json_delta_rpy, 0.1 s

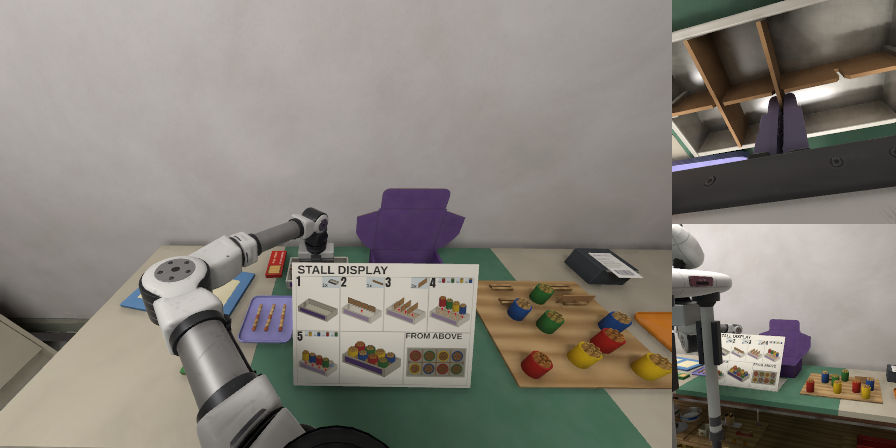R 789 63 886, -1 0 -100, 3 -100 0, 2. Base. Camera 258 0 1482, 81 0 -58, 0 -100 0

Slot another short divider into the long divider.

{"arm": {"position": {"x": 0.0, "y": -0.1, "z": -0.4}, "grip": 0.00}}
